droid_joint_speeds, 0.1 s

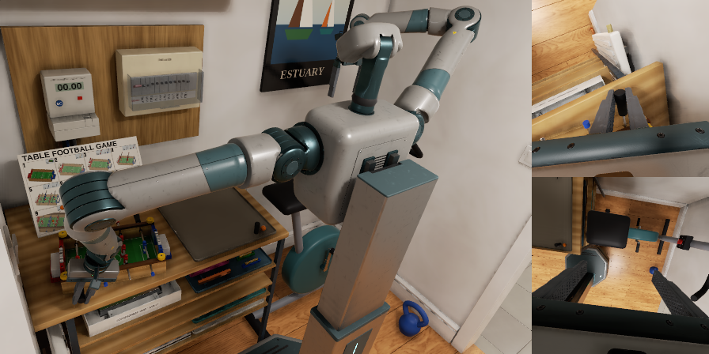R joints -15 131 22 117 127 -75 35, 462 -386 1377, 0 0 -100, 0 -100 0, 128. L joints 3 91 -60 105 -147 35 -136, 332 684 888, 24 26 -94, 17 94 31, 20. Torso joints 917. Base. Camera -569 806 1903, 65 -54 -53, -57 -81 14

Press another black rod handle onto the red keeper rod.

[0.00, 0.00, 0.00, 0.00, 0.00, 0.00, 0.00, 0.00, 0.00, 0.00, 0.00, 0.00, 0.00, 0.00, 0.00, 1.00, 0.000, 0.000, 0.000, 0.00]
